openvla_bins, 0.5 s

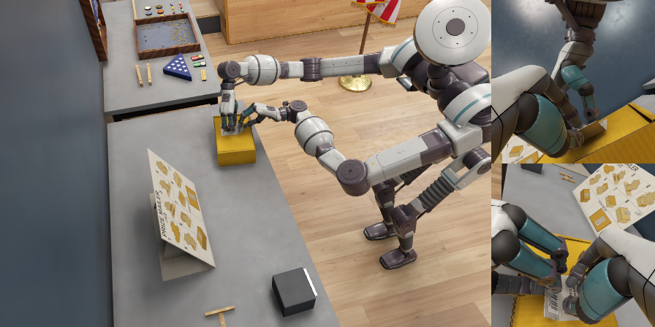R -60 -174 1819, 13 72 68, -30 68 -67, 14, tips 21 40 153, 30 75 154, 6 74 153. L -9 -185 1809, -77 53 36, 62 46 64, 4, tips 22 -43 153, 29 -67 154, 6 -68 154. Base. Camera 1303, -2 -69 -72

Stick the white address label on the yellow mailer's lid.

128 128 128 128 128 128 24 127 124 129 128 131 129 128 129 128 128 128 128 128 128 128 38 128 132 128 128 126 128 128 125 128 128 128 128
